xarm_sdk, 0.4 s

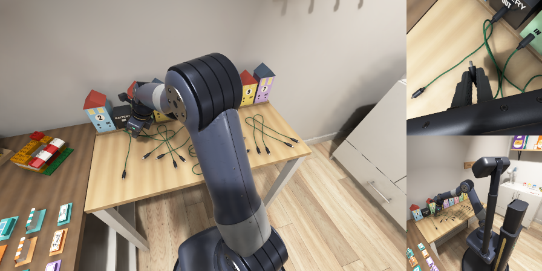R 559 253 76, 20 38 -90, 88 -48 -1, 10. Base. Head -16 48. Camera 17 132 600, 64 -19 -74, -28 -96 0
arm.set_servo_cartesian([559.5, 253.1, 75.8, -179.5, -25.4, 61.3])
arm.set_gripper_position(80)
base.move(0.0, 0.0, 0.0)
head.move(-16.4, 47.8)

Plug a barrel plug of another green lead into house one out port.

arm.set_servo_cartesian([604.1, 219.3, 77.4, -179.5, -25.0, 22.0])
arm.set_gripper_position(0)
